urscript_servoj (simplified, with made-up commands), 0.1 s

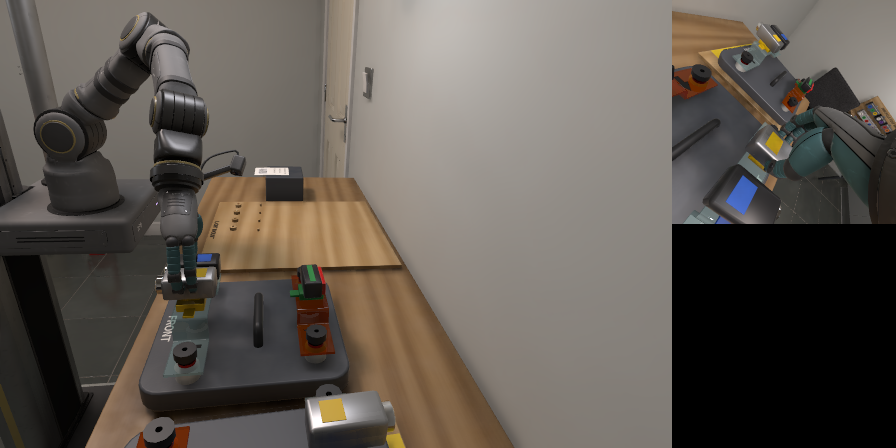R joints 5 44 -62 92 26 35 24, 364 -432 139, 0 2 -100, 2 -100 -2, 30, tips 12 17 104, 20 60 105, 5 60 105. Torso joints 576. Base. Camera 479 -910 424, 15 90 -40, 99 -14 5
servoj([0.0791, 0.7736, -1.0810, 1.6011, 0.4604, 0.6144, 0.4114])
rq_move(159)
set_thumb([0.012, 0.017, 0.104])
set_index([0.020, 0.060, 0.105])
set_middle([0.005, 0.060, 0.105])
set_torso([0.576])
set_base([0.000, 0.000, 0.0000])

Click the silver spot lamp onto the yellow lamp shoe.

servoj([0.0855, 0.7834, -1.0689, 1.6078, 0.4669, 0.5979, 0.4111])
rq_move(206)
set_thumb([0.015, 0.039, 0.098])
set_index([0.019, 0.049, 0.102])
set_middle([0.005, 0.050, 0.101])
set_base([0.000, 0.000, -0.0001])
